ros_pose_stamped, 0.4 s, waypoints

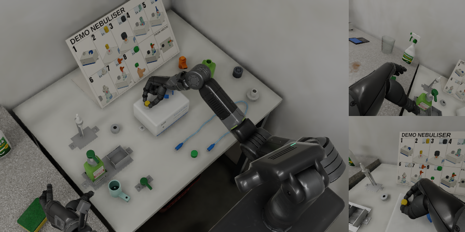R 580 -153 113, 3 60 -80, 100 -5 0, 8, tips 15 29 125, 16 59 125, 7 45 62, -10 43 56, -22 41 51. L 439 262 232, 53 -63 -57, -77 -64 0, 96, tips 15 12 123, 21 -106 124, 4 -106 125, -13 -107 122, -28 -104 102. Base. Camera -25 366 1322, 35 -39 -85, -69 -73 5
right_pose: {position: {x: 0.5802, y: -0.1530, z: 0.1128}, orientation: {x: -0.686, y: -0.655, z: -0.230, w: 0.218}}
right_gripper: {position: 0.0079}
right_thumb: {thumb_x: 0.0151, thumb_y: 0.0292, thumb_z: 0.1248}
right_index: {index_x: 0.0157, index_y: 0.0593, index_z: 0.1254}
right_middle: {middle_x: 0.0067, middle_y: 0.0449, middle_z: 0.0625}
right_ring: {ring_x: -0.0101, ring_y: 0.0432, ring_z: 0.0557}
right_little: {little_x: -0.0219, little_y: 0.0415, little_z: 0.0509}
left_pose: {position: {x: 0.4386, y: 0.2623, z: 0.2316}, orientation: {x: 0.803, y: -0.376, z: 0.419, w: 0.196}}
left_gripper: {position: 0.0960}
left_thumb: {thumb_x: 0.0150, thumb_y: 0.0120, thumb_z: 0.1231}
left_index: {index_x: 0.0211, index_y: -0.1057, index_z: 0.1242}
left_middle: {middle_x: 0.0040, middle_y: -0.1062, middle_z: 0.1253}
left_ring: {ring_x: -0.0125, ring_y: -0.1069, ring_z: 0.1215}
left_little: {little_x: -0.0281, little_y: -0.1044, little_z: 0.1022}
base: {forward: 0.0000, left: 0.0000, turn_left: 0.000}

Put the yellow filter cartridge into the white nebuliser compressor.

right_pose: {position: {x: 0.5803, y: -0.1563, z: 0.1192}, orientation: {x: -0.686, y: -0.655, z: -0.228, w: 0.218}}
right_gripper: {position: 0.0140}
right_thumb: {thumb_x: 0.0150, thumb_y: 0.0241, thumb_z: 0.1243}
right_index: {index_x: 0.0148, index_y: 0.0666, index_z: 0.1252}
right_middle: {middle_x: 0.0067, middle_y: 0.0444, middle_z: 0.0645}
right_ring: {ring_x: -0.0101, ring_y: 0.0424, ring_z: 0.0576}
right_little: {little_x: -0.0212, little_y: 0.0406, little_z: 0.0516}
left_pose: {position: {x: 0.4390, y: 0.2620, z: 0.2314}, orientation: {x: 0.803, y: -0.376, z: 0.419, w: 0.195}}
base: {forward: -0.0002, left: -0.0002, turn_left: 0.000}
